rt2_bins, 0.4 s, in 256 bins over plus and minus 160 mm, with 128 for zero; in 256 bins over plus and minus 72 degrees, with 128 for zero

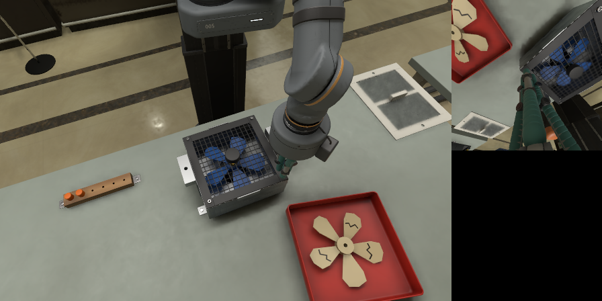R 559 94 126, 0 0 -100, 19 -98 0, 8. Base. Camera 807 -63 687, -50 4 -86, 15 99 -4

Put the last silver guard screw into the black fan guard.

0 128 128 123 128 128 128 244 128 128 128
